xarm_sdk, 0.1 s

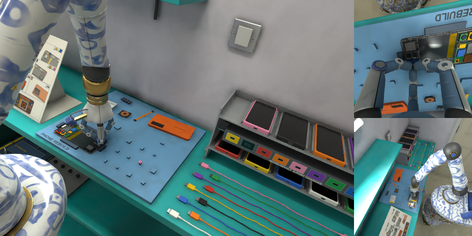R 410 41 833, 1 0 -100, 63 78 0, 5, tips 0 -11 133, 9 5 133, -9 5 133. Base. Camera -34 -390 1375, 76 30 -57, 47 -87 17
arm.set_servo_cartesian([410.1, 40.8, 833.2, 179.9, 0.4, 140.8])
arm.set_gripper_position(30)
arm.move_thumb(0.0, -11.0, 132.9)
arm.move_index(9.0, 5.1, 133.1)
arm.move_middle(-8.9, 5.2, 132.9)
base.move(0.0, 0.0, 0.0)

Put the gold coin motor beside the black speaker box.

arm.set_servo_cartesian([393.7, 48.5, 830.0, 180.1, -0.1, 149.3])
arm.set_gripper_position(0)
arm.move_thumb(0.0, -8.8, 131.5)
arm.move_index(5.9, 3.2, 130.8)
arm.move_middle(-5.9, 3.3, 130.5)
base.move(-0.1, 0.1, 0.0)
